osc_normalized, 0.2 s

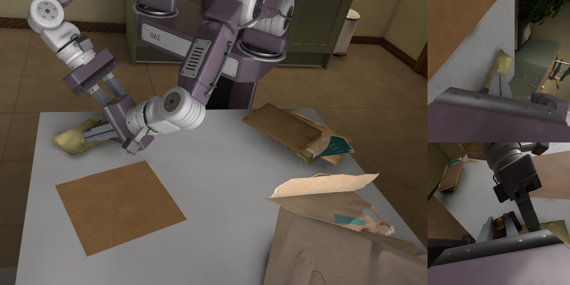R 486 55 54, -18 68 -71, 98 3 -21, 27. L 560 14 18, 12 -81 -58, 8 -58 81, 2. Camera 1051 521 559, -73 -31 -61, -49 86 16

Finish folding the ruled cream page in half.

[0.000, 0.000, 0.000, 0.000, 0.000, 0.000, 1.00, 0.003, 0.009, 0.057, 0.003, 0.001, -0.024, 1.00]
